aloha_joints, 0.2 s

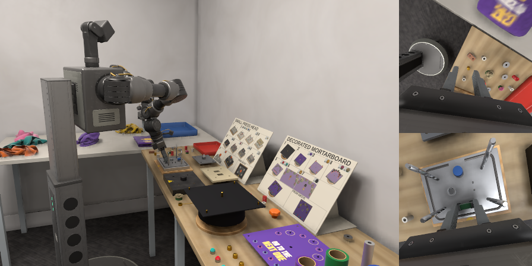R joints 88 -18 -124 94 -70 -20 40, 441 30 58, 33 -10 -94, -28 -96 0, 35. L joints 99 47 -113 112 -73 0 63, 471 329 166, 0 0 -100, 100 -3 0, 34. Torso joints 824. Base. Camera -367 -1460 611, 56 80 -23, 82 -57 1
[1.729, 0.813, -1.966, 1.962, -1.272, -0.002, 1.101, 0.31, 1.532, -0.308, -2.163, 1.644, -1.219, -0.354, 0.702, 0.32, 0.824, 0.000, 0.000, 0.000]

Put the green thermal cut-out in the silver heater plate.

[1.729, 0.813, -1.966, 1.962, -1.272, -0.002, 1.101, 0.31, 1.529, -0.313, -2.163, 1.641, -1.220, -0.355, 0.704, 0.25, 0.824, 0.000, 0.000, 0.000]
